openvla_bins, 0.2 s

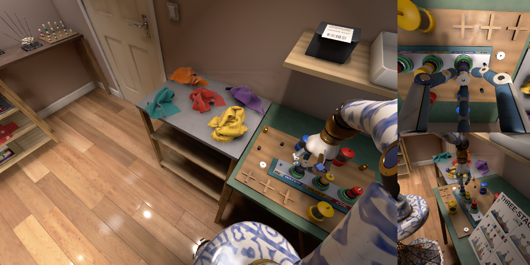R 390 110 621, 0 63 78, -47 -69 55, 35, tips 0 -25 146, 22 13 147, -21 13 147. Base. Camera 682, 0 -63 -78

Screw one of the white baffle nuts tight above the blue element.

128 128 128 128 73 59 62 128 128 128 128 128 128 128 128 128 128 128 128
